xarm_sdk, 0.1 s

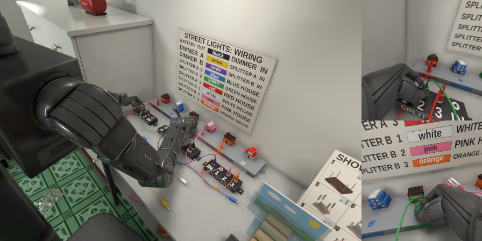R 640 -117 51, 46 59 -67, 79 -62 -1, 0, tips 14 30 104, 14 47 106, 5 38 53, -9 36 47, -18 35 43. L 598 150 52, 29 -69 -66, -93 -37 -2, 0, tips 12 -31 104, 14 -48 105, 6 -38 53, -8 -36 47, -18 -35 43. Base. Camera -92 -499 701, 68 39 -62, 53 -85 5
right.set_servo_cartesian([640.5, -116.5, 50.6, -179.4, -48.2, 51.4])
right.set_gripper_position(3)
right.move_thumb(13.9, 29.5, 103.8)
right.move_index(13.6, 47.2, 105.8)
right.move_middle(5.4, 37.6, 52.8)
right.move_ring(-8.7, 36.1, 47.1)
right.move_little(-18.3, 35.2, 42.6)
left.set_servo_cartesian([597.7, 149.6, 51.6, -177.9, -48.6, -69.8])
left.set_gripper_position(0)
left.move_thumb(11.6, -30.9, 103.7)
left.move_index(13.8, -48.4, 105.4)
left.move_middle(5.8, -37.7, 52.7)
left.move_ring(-8.2, -36.1, 47.4)
left.move_little(-18.2, -35.4, 42.7)
base.move(0.0, 0.0, 0.0)

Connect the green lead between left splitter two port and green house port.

right.set_servo_cartesian([640.6, -115.5, 42.0, -179.0, -47.8, 51.1])
right.set_gripper_position(0)
right.move_thumb(18.5, 61.5, 85.4)
right.move_index(21.1, 13.5, 84.6)
right.move_middle(5.4, 37.5, 52.6)
right.move_ring(-8.7, 36.2, 46.8)
right.move_little(-17.7, 35.5, 42.4)
left.set_servo_cartesian([597.5, 149.2, 44.0, -178.4, -48.4, -69.5])
left.move_thumb(17.5, -63.2, 85.0)
left.move_index(21.1, -15.0, 84.3)
left.move_middle(5.8, -37.7, 52.3)
left.move_ring(-8.3, -35.3, 47.3)
left.move_little(-17.9, -35.5, 42.5)
base.move(-0.1, 0.1, 0.0)
